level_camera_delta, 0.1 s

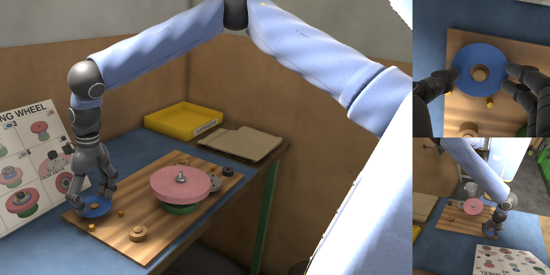R -275 578 789, 1 100 1, 44 -1 90, 71, tips 0 -47 177, 15 48 178, -15 45 178. Base. Camera 632, 3 42 91, 100 -7 0

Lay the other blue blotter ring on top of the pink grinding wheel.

R500497500500500500485t500504500i500500500m500496500 B500500500
